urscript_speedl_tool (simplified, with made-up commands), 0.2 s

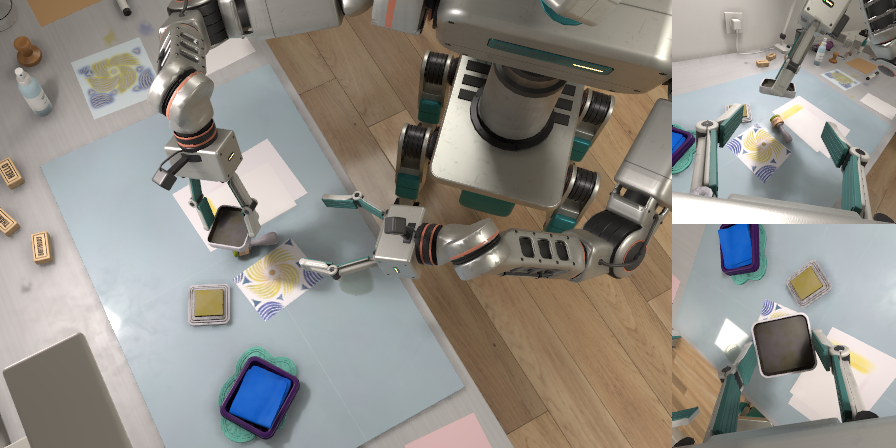R -172 1222 520, 19 90 -40, -91 31 27, 75. L -19 1185 487, -88 39 26, 30 3 95, 106. Camera 1372, 0 92 39, 100 -1 0

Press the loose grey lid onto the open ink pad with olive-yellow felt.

right: speedl(in_tool([0.001, -0.019, 0.000, 0.02, -0.02, 0.03]), a=5)
right: rq_move(139)
left: speedl(in_tool([0.005, -0.009, 0.023, -0.01, 0.02, -0.02]), a=5)
left: rq_move(66)
